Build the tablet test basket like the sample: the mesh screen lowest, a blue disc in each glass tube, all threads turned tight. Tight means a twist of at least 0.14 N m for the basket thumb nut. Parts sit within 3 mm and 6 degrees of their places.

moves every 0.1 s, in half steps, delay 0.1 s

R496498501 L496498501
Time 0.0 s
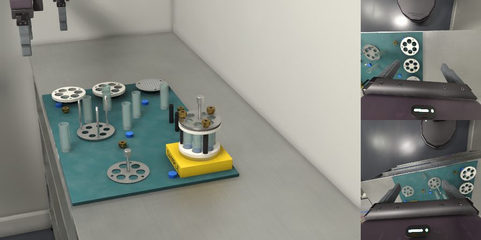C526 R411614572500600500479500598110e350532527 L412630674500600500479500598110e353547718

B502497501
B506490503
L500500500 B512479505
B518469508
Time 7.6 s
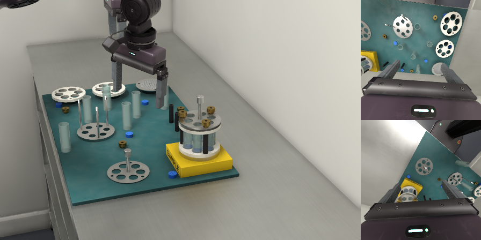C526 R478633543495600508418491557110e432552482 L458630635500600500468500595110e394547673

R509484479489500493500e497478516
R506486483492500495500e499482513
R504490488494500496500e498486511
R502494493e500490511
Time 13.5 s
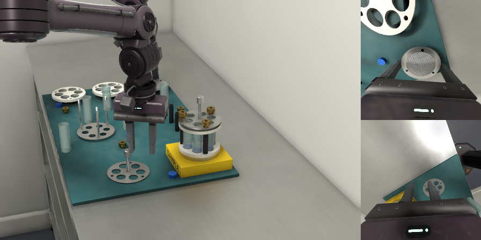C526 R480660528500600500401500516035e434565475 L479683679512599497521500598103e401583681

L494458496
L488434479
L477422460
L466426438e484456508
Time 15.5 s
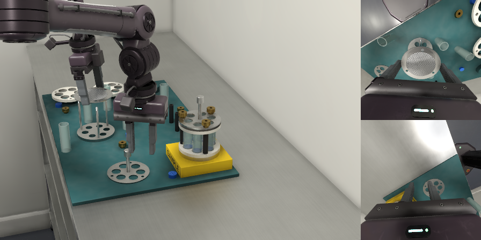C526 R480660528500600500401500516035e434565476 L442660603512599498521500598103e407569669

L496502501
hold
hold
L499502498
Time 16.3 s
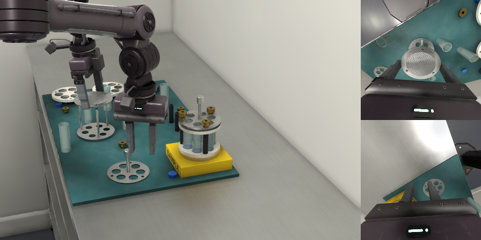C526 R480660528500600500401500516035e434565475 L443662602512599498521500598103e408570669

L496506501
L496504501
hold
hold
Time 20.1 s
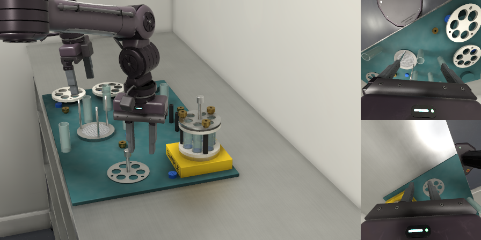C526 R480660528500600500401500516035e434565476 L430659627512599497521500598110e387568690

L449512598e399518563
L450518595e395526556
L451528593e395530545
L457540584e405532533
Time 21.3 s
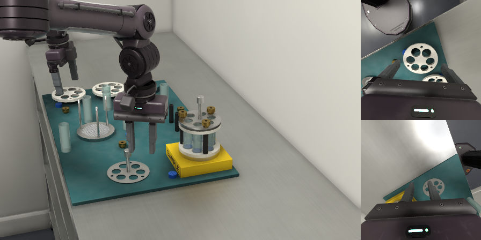C526 R480660528500600500401500516035e434565476 L415676658512599497521500598110e354580705

L499514498
L501526497
L499528498
L497522499
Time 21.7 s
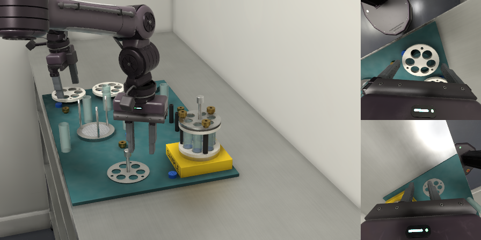C526 R480660528500600500401500516035e434565476 L415680658512599497521500598110e355581705

L497514499
L496508500
hold
hold
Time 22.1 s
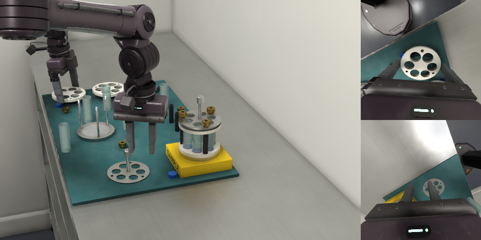C526 R480660528500600499401500516035e434565476 L415683658512599497521500598110e356582705

L500498500500500500485
hold
hold
hold
hold
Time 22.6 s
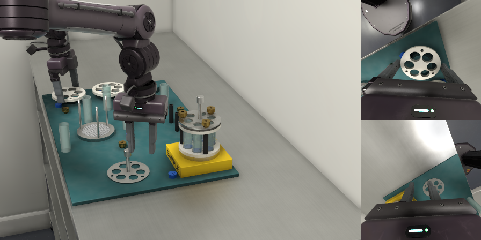C526 R480660528500600500401500516035e434565476 L415683658512599497521500598110e357582705

hold
L497496499
L497484499499500498491
L499466496
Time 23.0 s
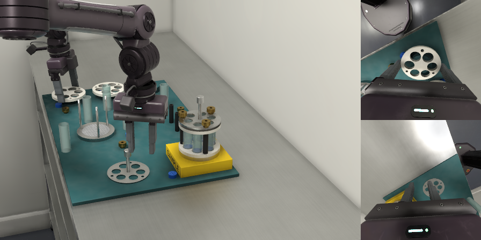C526 R480660528500600499401500516035e434565476 L415681658513599497521500598103e356582705

L503442486
L512428470
L524430449e556462486
L533440433e579456477
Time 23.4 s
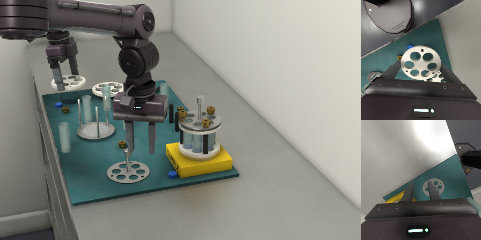C526 R479660528500600499401500516035e434565476 L418668652513599497521500598103e360576704

L537454422
L539466415
L541476415
L540482413
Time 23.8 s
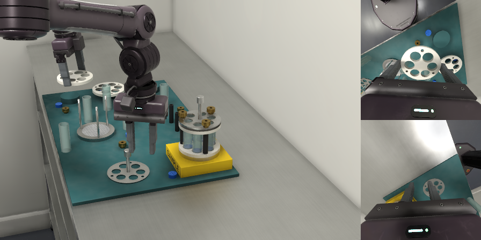C526 R480660528500600499401500516035e434564476 L426660636513599498521500598103e376571698

L540488413e587486436
L540490413e581488430
L541492415e572494429
L537496422e560502433
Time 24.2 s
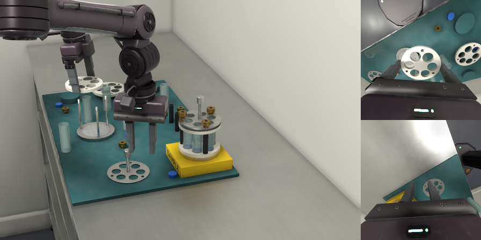C526 R480660528500600500401500516035e434564476 L435658617512599497521500598103e395568684

L530500436e547502442
L521502452e534502453
L511506472
L504510488
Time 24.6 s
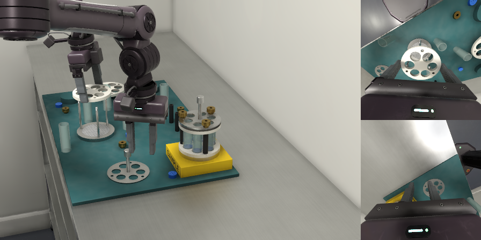C526 R480660528500600500401500516035e434564476 L442658603512599497521500598103e406568671

hold
hold
hold
hold
L498504501
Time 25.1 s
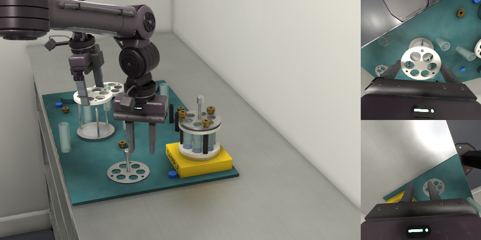C526 R480660528500600500401500516035e434564476 L443660603513599497521500598103e407569670

L498508501
L496510501
L497508503
L497506503
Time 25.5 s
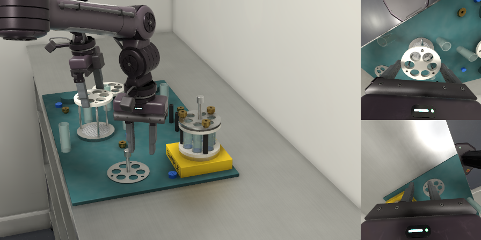C526 R480660528500600500401500516035e434564476 L443662603513599497521500598103e408570669

L496506501
L496504501
hold
hold
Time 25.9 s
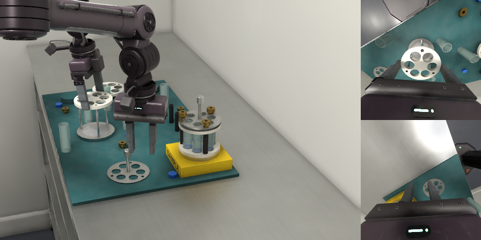C526 R480660528500600500401500516035e434564476 L443663603513599497521500598103e408570669

L498522501
L498546501
L496554501
L498552501
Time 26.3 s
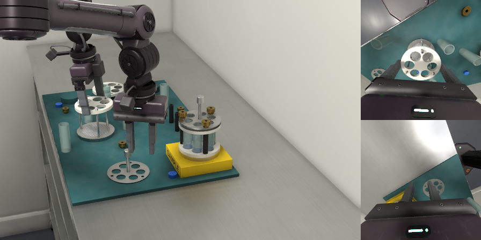C526 R480660528500600500401500516035e434564476 L443668603512599497521500598103e409574669

L498552501e508524488
L496550501
L498538501
L496524501
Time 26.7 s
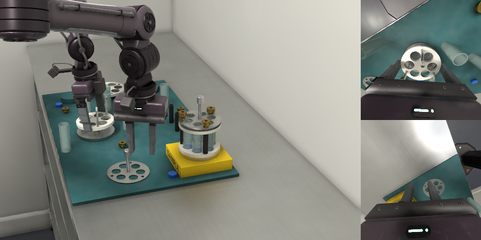C526 R480660528500600499401500516035e434565476 L443680603513599497521500598103e410579667

L497514503
L498508501500500500510
hold
L496500501
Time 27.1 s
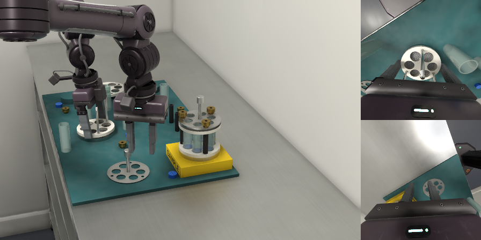C526 R480660528500600500401500516035e434565476 L443684603513599497522500598103e411582666

hold
hold
hold
hold
hold
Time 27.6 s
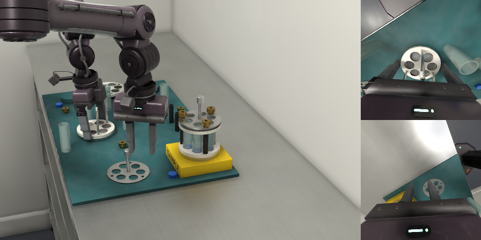C526 R480660528500600500401500516035e434565476 L443684603513599497521500598110e411582667

L498480501
L498458501
L496432501
L499412503500500500460e490450508
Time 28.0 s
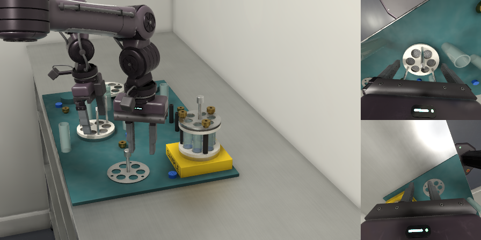C526 R480660528500600500401500516035e434565476 L443676603513599497521500598110e410578668

L514408508500500500460e489444504
L533418514500500500460
L563450521499500498500
L590482529499500498460
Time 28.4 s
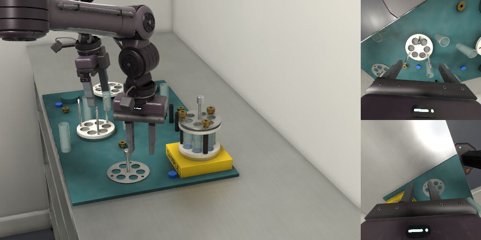C526 R479660528500600500401500516035e434565476 L448660604513599497521500598090e408569669

L600498534499500498460
L600500534499500496460e517500470
L597500532500500496460
L595502533500498496465
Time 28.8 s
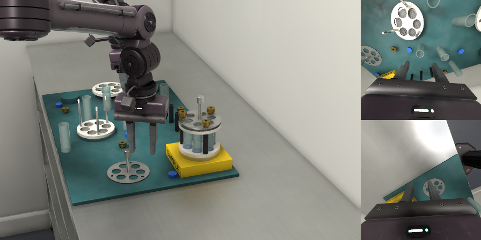C526 R480660528500600500401500516035e434564476 L474659612515599497521500598046e411569663

L592510530499498496500
L588518529499500496500
L568530524500500496500
L545536518
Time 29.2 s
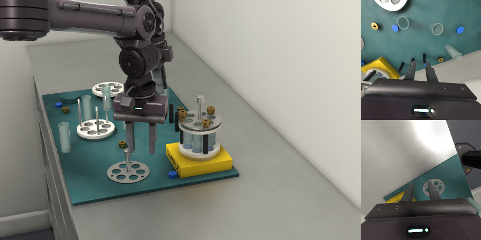C526 R480660528500600500401500516035e434564476 L493664618516599496521500598025e416575653

L521532509
L506522504
L496510501
hold
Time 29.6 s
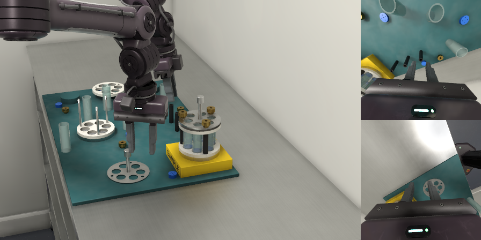C526 R480660528500600500401500516035e434564475 L496669620517598496521500598025e417578650

hold
L496500501
hold
hold
L496516501
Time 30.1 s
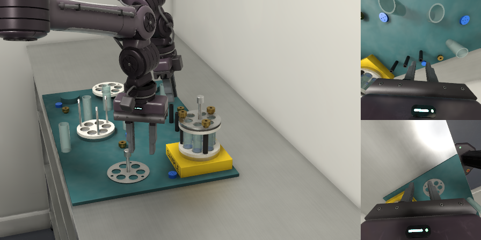C526 R480660528500600500401500516035e434564476 L496669620517598496521500598025e417579650

L494532500
L494532500
L496522501
L496514501
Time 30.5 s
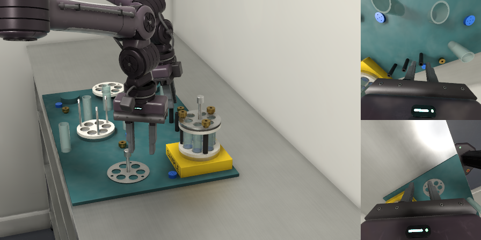C526 R480660528500600500401500516035e434564476 L496674619517598496521500598025e418582649

L496506501
hold
hold
L496498501499500498482
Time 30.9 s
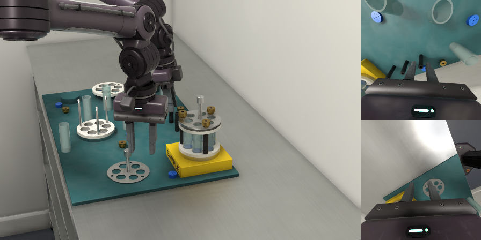C526 R480660528500600500401500516035e434564475 L496677619517598496521500598025e418583649

Le499496492
hold
hold
hold
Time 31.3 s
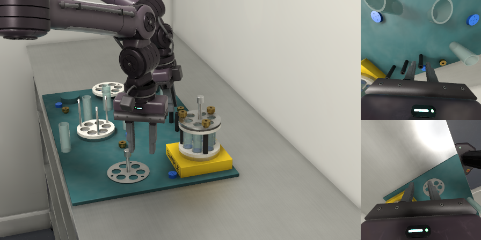C526 R480660528500600500401500516035e434564476 L496676619518598496521500598025e418582649

hold
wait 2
L496496501
L496482501
L494464502
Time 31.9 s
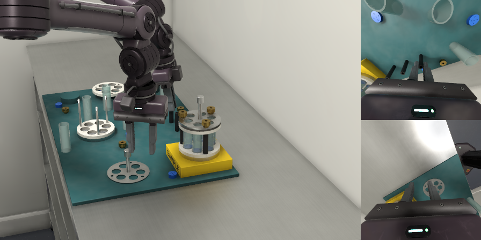C526 R480660528500600500401500516035e434564476 L496676619518598496521500598011e418581650

L490440502
L480420499
L462414495
L442422492e478452538
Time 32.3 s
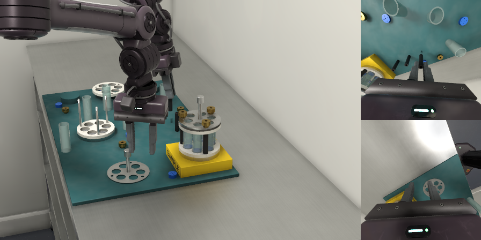C526 R480660528500600500401500516035e434564476 L493662619518598496521500598011e415572655

L423440488e473456542
L412454486
L405468484
L402480483
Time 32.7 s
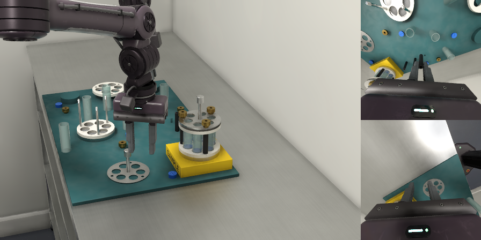C526 R480660528500600500401500516035e434565475 L479650616518598496521500598011e409565664

L404490482
L409494485e479482523
L422498486e481470511
L438502489e488480507
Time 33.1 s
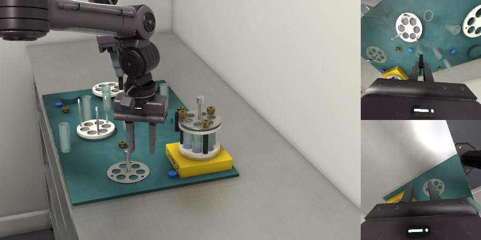C526 R480660528500600500401500516035e434564476 L457647612518598496521500598011e402560673

L461508493
L483512500
L494510502
L496502501
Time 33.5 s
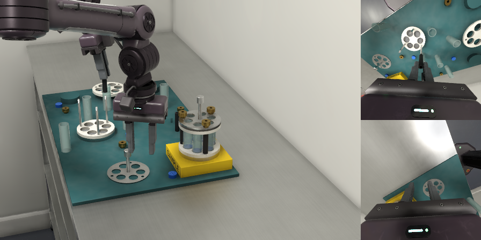C526 R480660528500600500401500516035e434564476 L450649610518598496521500598011e401560674

hold
hold
L498502501
L501508502
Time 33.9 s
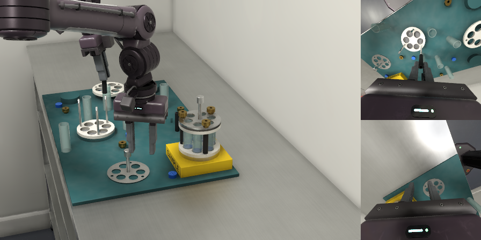C526 R480660528500600500401500516035e434564476 L450649610518598496521500598011e401560674

L501510502
L498508501
L496508501
L496506501
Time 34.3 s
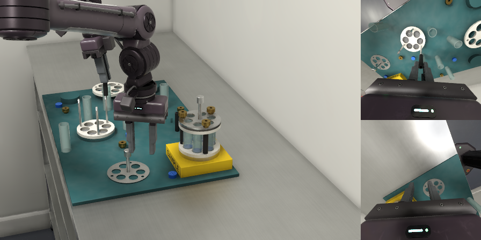C526 R480660528500600500401500516035e434564476 L451651611518598496521500598011e402561674

L496504501
hold
hold
hold
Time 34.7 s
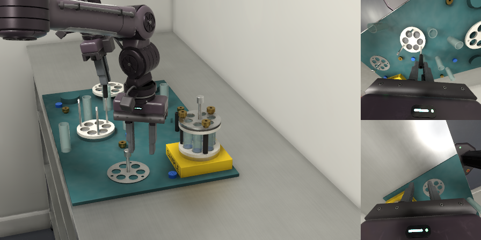C526 R480660528500600500401500516035e434564476 L451653611518598496521500598011e402562674

L498518501
L498540501
L496548501
L496548501500500500500
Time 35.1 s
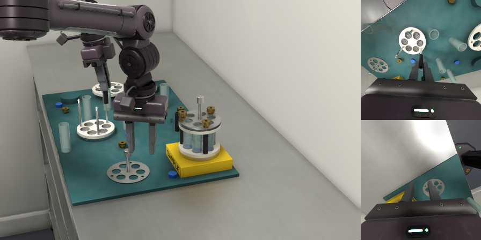C526 R480660528500600500401500516035e434564476 L451660610518598496521500598011e404566673

L496548501e512522491
L496546501
L498534501
L498524501
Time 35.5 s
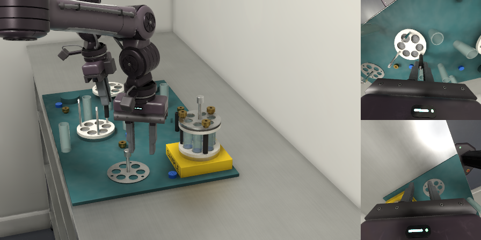C526 R480660528500600500401500516035e434564476 L451669610517598496521500598011e406570672

L496514501
L496508501500500500512
hold
hold
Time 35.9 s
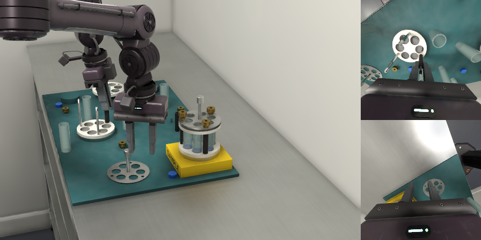C526 R480660528500600500401500516035e434564476 L451672610517598496521500598011e406572672

hold
hold
hold
hold
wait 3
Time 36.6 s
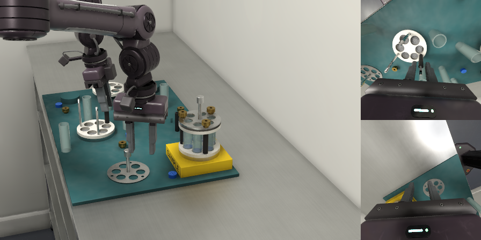C526 R480660528500600500401500516035e434564476 L451672610517598496521500598023e406572672

hold
hold
hold
hold
L498484501
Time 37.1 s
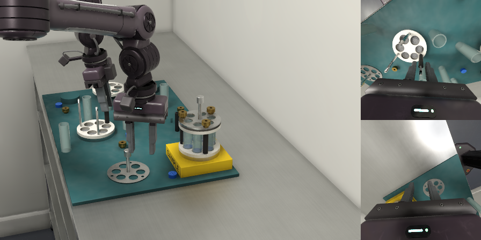C526 R480660528500600500401500516035e434564476 L451672610517598496521500598023e406572672

L498464501500500500503
L503442501
L515432501500502500500e492462496
L550454497500506500500e509478478
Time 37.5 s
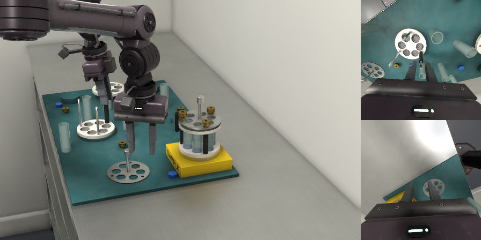C526 R480660528500600500401500516035e434565476 L452663610517598496521500598023e405566672

L583484493500510500503e525496459
L597500492500510500500e533506445
L602500492500510500500e533508439
L600500493499510498500
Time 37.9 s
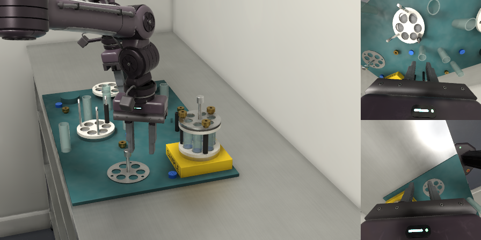C526 R480660528500600500401500516035e434564476 L467659609517598495527500596026e409566665

L595502493499510498500
L589512493499510498500
L583522495499508498500
L563532496501506497500
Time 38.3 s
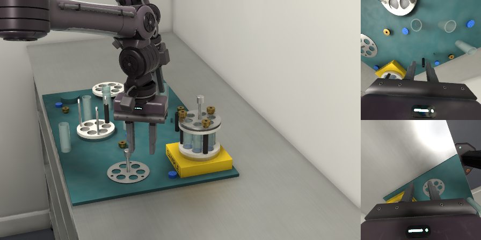C526 R480660528500600500401500516035e434564476 L489661607516599494534501594026e416570650

L540534498501504497500
L520528501
L505518502
L497510503
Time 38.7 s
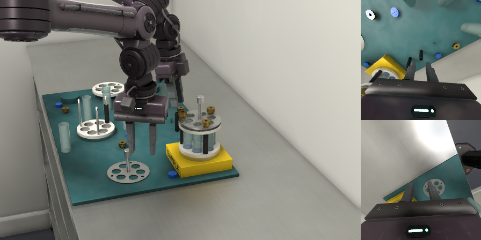C526 R480660528500600500401500516035e434564476 L500668606516598493537500593026e419578637

hold
hold
hold
hold
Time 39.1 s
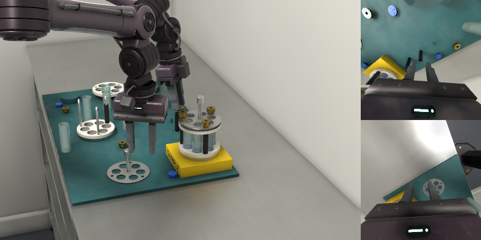C526 R480660528500600500401500516035e434564476 L500669606517598493537500593026e420579636

hold
L492498501
hold
hold
hold
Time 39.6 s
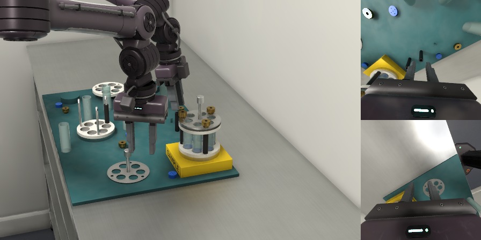C526 R480660528500600500401500516035e434564476 L500669606517598493537500593026e420579637

L494516502
L494532502
L494532502
L496522501
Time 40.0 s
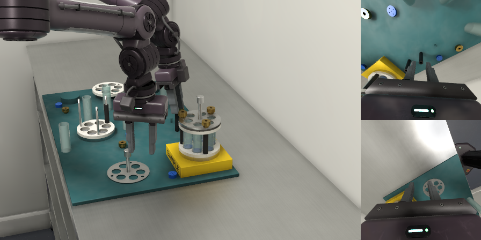C526 R480660528500600500401500516035e434564476 L500673606516598493537500593026e420582636

L494514502
L494506502
L494502502
L494500502
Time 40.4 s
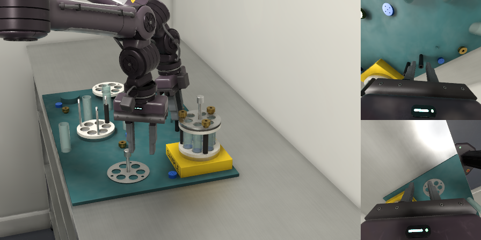C526 R480660528500600500401500516035e434564476 L500676606517598493537500593026e420584635

hold
L494498502500500500481
hold
L494498502
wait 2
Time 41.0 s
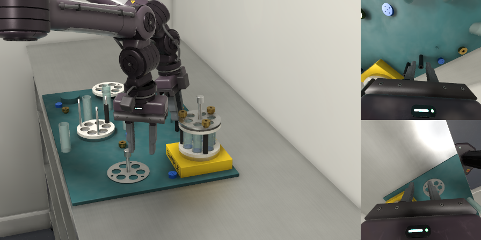C526 R480660528500600500401500516035e434564476 L500677606517598494537500593013e420584635

hold
L494488502
L494470502500500500495
L490444502e498462505
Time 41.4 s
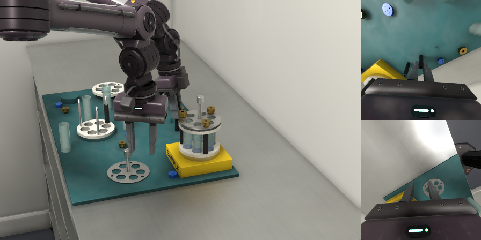C526 R480660528500600500401500516035e434564476 L500676606517598494537500593012e420584635

L480418499
L459410494
L435418486
L414436481
